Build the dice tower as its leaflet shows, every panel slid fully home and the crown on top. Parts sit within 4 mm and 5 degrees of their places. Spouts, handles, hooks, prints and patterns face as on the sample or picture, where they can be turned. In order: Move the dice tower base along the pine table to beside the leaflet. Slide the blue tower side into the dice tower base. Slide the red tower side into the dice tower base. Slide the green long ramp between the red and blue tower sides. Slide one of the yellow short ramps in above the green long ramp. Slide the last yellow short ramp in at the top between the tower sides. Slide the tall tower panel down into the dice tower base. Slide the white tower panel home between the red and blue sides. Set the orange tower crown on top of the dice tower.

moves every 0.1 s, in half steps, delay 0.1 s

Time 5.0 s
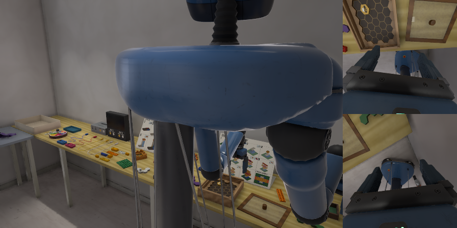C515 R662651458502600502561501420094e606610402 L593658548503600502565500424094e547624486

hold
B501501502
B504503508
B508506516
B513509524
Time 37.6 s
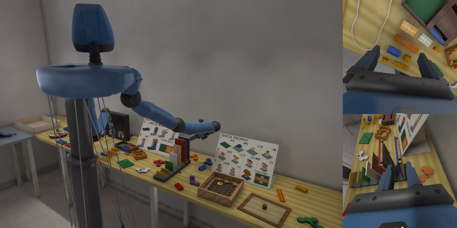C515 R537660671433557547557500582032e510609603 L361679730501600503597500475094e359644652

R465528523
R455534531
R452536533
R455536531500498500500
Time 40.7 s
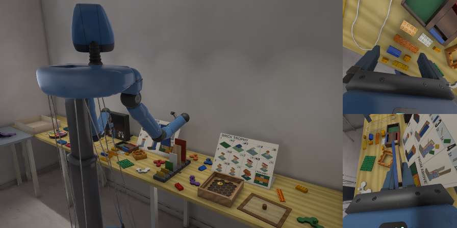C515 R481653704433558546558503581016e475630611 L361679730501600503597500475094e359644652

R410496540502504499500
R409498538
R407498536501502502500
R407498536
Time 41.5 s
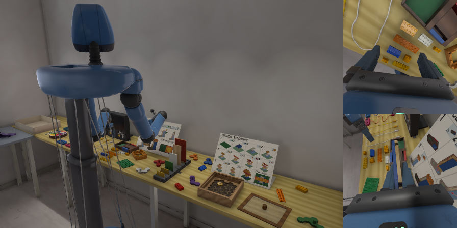C515 R437653722435558549562502579016e457631616 L361679730501600503597500475094e359644652

R408500534503504500500
R408502534502504499500
R405504533500504500500
R407506532502504499500
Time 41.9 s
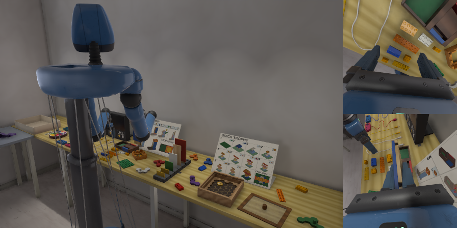C515 R418653729437558551563501577016e449629620 L361679730501600503597500475094e359644652

R408510534502504499500
R413518530500504500500
R440528520
R470534510502502499500
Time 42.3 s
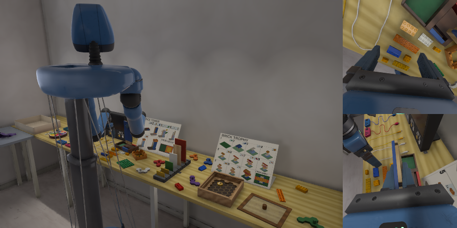C515 R398657736438558553565500576016e441625625 L361679730501600503597500475094e359644652

R491522504
hold
hold
hold
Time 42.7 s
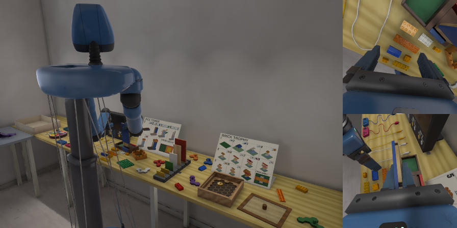C515 R396661737439558554566499575016e440624625 L361679730501600503597500475094e359644652

R502508496
R502516496500500503500
R502520496
R502516499
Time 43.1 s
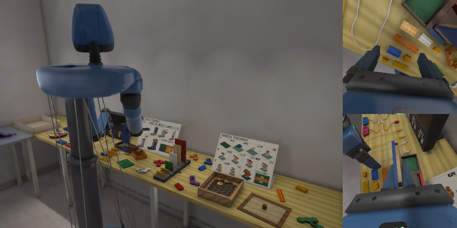C515 R396664736438557554566500575016e440625625 L361679730501600503597500475094e359644652

R502516499
R502514499
R499510498
hold
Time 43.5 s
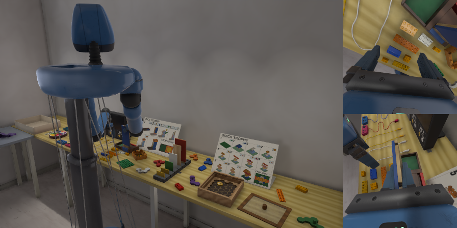C515 R397667736438557554566500575016e440625625 L361679730501600503597500475094e359644652

hold
hold
R499510498
R499518498
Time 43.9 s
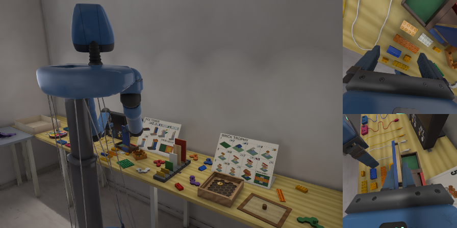C515 R397668736438557554566500575016e440625625 L361679730501600503597500475094e359644652

R499522498
R499522498
R498520501
R497518502
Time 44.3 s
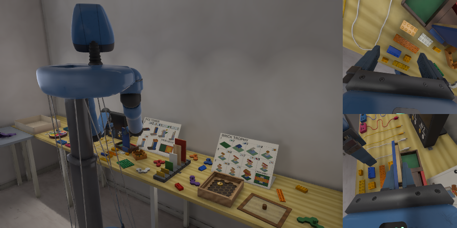C515 R397672736438557554566500575016e440624626 L361679730501600503597500475094e359644652

R497514500
hold
hold
hold
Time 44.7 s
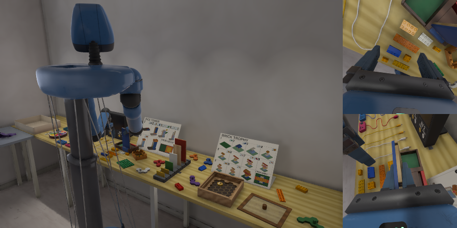C515 R396672736439558554566500575016e440623627 L361679730501600503597500475094e359644652

R499506498
R502502499500500500516
hold
hold
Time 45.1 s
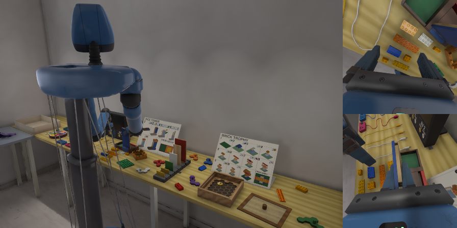C515 R396672736439558554566500575016e440624626 L361679730501600503597500475094e359644652

hold
hold
R500496500
hold
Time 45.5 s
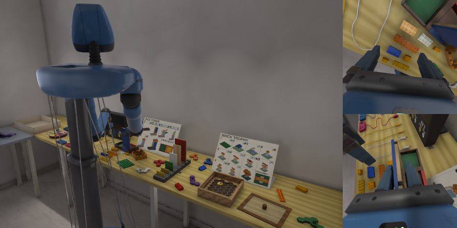C515 R397672736439558554566500575032e440624626 L361679730501600503597500475094e359644652

hold
R510488490
R524476479
R538466467
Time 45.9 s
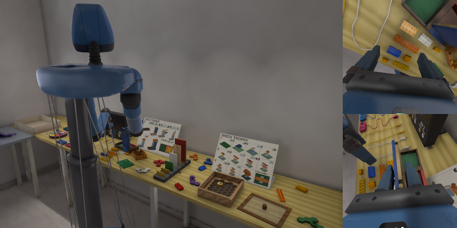C515 R400669733439558554566500575032e441627623 L361679730501600503597500475094e359644652

R546456461501500502538 L503498498500502500460
R547450463500500500500 L520498493505506496460
R546444471502502496500 L539500486507514492460
R542428493504504489500 L560500477510522487500
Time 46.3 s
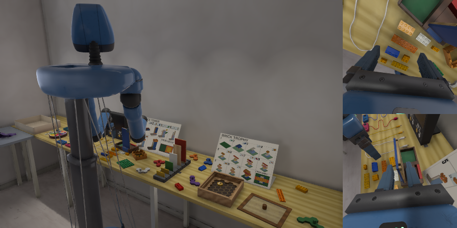C515 R410657726441558556567497574046e445633615 L367679728505600506595497468088e359645650

R540414517504508482500 L575498474514526485500
R535406531504510479500 L583496471512528483460
R530406537506510478500 L585492469511530482465
R529408539506510478500 L583488468510530483500
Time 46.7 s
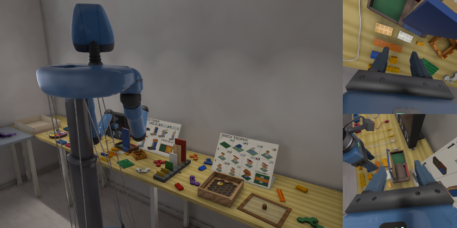C515 R417639732453564561570485569070e445629621 L383678722518598513586491450046e360647641

R529406539507510480500 L584486465505532484500
R530404540507510480500 L585482464504534485500
R529406539506510478500 L584480465504532485500
R529406539506512478500 L584480465501532484500
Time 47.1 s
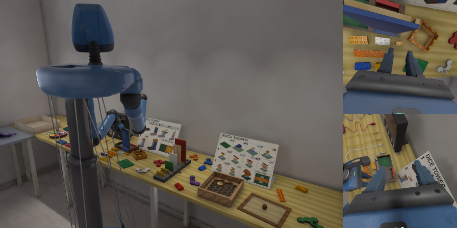C515 R424618741469567567572470563070e444619632 L401674715532594510570484430032e361647637

R526404538507512480500 L584478465501534484500
R526404538507510480500 L584478465502534486500
R527404537506510478500 L585478467504532485500
R529402536506512478500 L586478468502532483500
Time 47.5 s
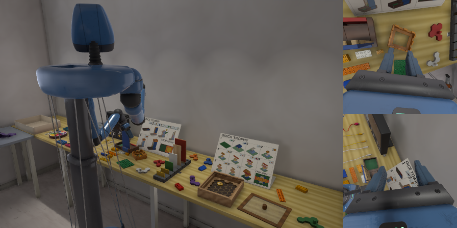C515 R430597749485567573571456555070e442605642 L420670707543590503548479415032e363647639

R528402534507512480500 L585480469502532483500
R527402532507512480500 L585482469502532483500
R527402532506512478500 L586482471504532482500
R528402531506512478500 L586484471504532482500
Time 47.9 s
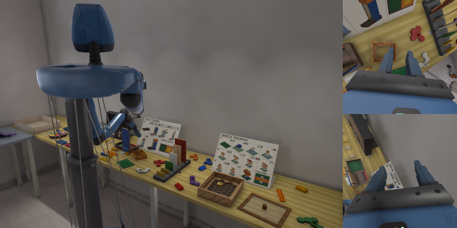C515 R436576757503565576567442546070e439588650 L439666700554584493523477405032e368646642

R527404530507510480500 L587484470504530482500
R522422523507508482500 L587486470504530482500
R516444515506506488500 L588486472506532481500
R509470508502504493500 L588488472506530481500
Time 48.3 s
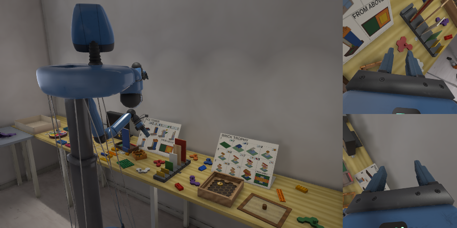C515 R441559762516560578562432539070e438574654 L459662693561577482496479402032e374644647

L588490472506530481500
L588490472506530481500
L588490472506530481500
L588490472506530481500
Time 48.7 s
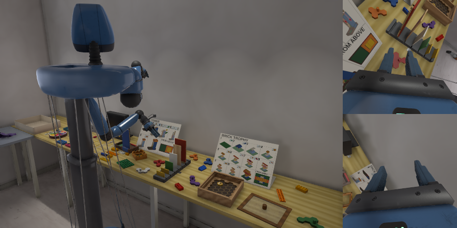C515 R442557763517560578561431539070e437572654 L481660686566568468468487406032e383641651

L590490470504528479500
L590492470506528478500
L584492472507528480500
L568492477505522484500
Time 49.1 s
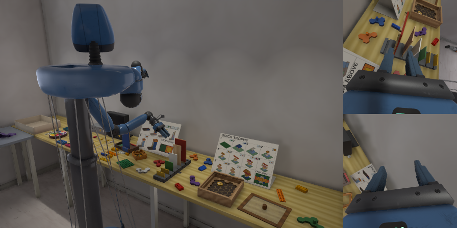C515 R442558763517560578561431539070e437572654 L498659680568560457450496414032e395635656

L550494483504516489500
L527498492502508493500
hold
hold
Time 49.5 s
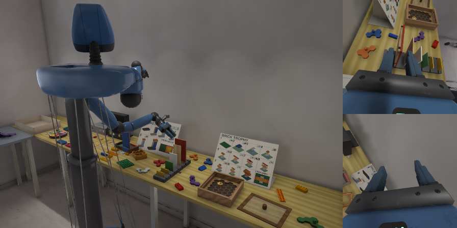C515 R442558763517560578561431539070e437572654 L505658677568557453443500418032e400632658

hold
hold
hold
L510508493
L521520484
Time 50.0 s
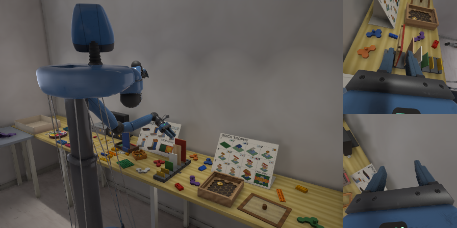C515 R442558763517560578561431539070e437572654 L505659677568557453443500418032e401632658

L530528477
L540534473501500502500
L543538471
L540538470
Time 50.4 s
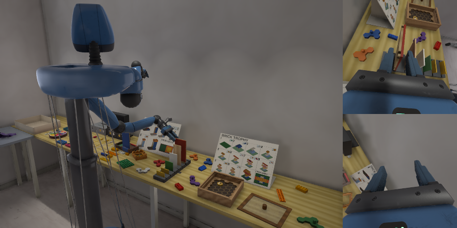C515 R442558763517560578561431539070e437572654 L513666671567558453443500418032e406629657

L532530476500500500500
L522520483
L511510492
L503502498
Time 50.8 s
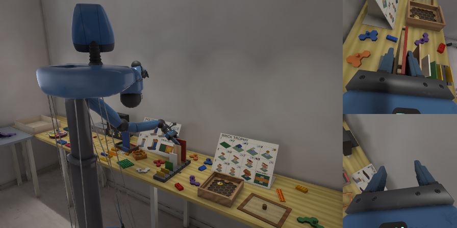C515 R442558763517560578561431539070e437572654 L519672668567558453443500418032e410626657

hold
L500498500500500500468
hold
hold
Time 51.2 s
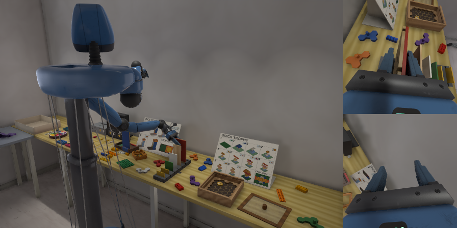C515 R442558763517560578561431539070e437572654 L519671668567558453443500418028e410626657

L499500498
hold
hold
hold
hold
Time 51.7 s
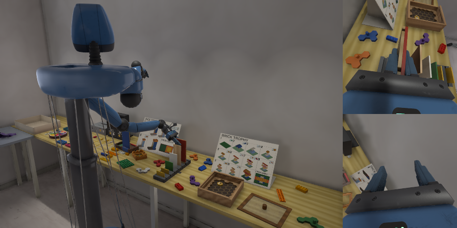C515 R442558763517560578561431539070e437572654 L519671668567558453443500418016e410626657

L500486500
L498472501
L494458502507504500500
L486454505514512499500
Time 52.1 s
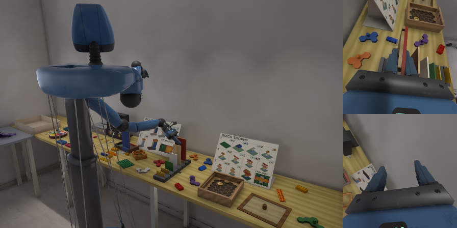C515 R442558763517560578561431539070e437572654 L518665668566560454441503419016e409627656

L480460507520518497500
L476472508525522496500
L474478509528522497500
L476478511529522496500
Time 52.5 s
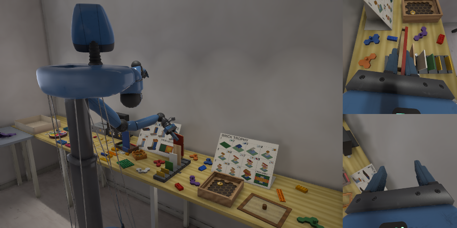C515 R442558763517560578561431539070e437572654 L513660670561566456431517430016e408627656

L474480509529524496500
L472482509528524497500
L470484510528524497500
L470486510529524499500
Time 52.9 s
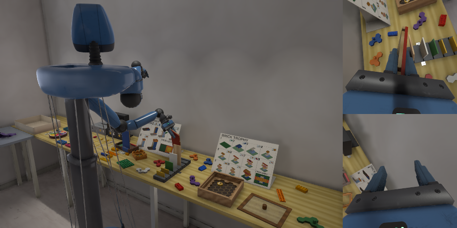C515 R442558763517560578561431539070e437572654 L507656672555574461420533449016e407628656

L472488509527524500500
L472490509527524500500
L470492510527524500500
L469494508527526500500
